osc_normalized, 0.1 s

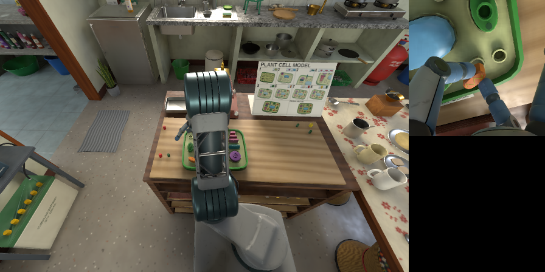R 542 193 74, 5 2 -100, 91 41 6, 13, tips 0 -16 158, 112 0 147, 0 16 158, -112 0 148. Base. Camera 14 163 742, 60 0 -80, 0 -100 0

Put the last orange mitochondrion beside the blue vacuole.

[-0.002, 0.002, -0.020, 0.000, 0.000, 0.000, 1.00, 0.000, 0.000, 0.000, 0.000, 0.000, 0.000, 0.000, 0.000, 0.000, 0.000, 0.000, 0.000, 0.000, 0.000, 0.000]
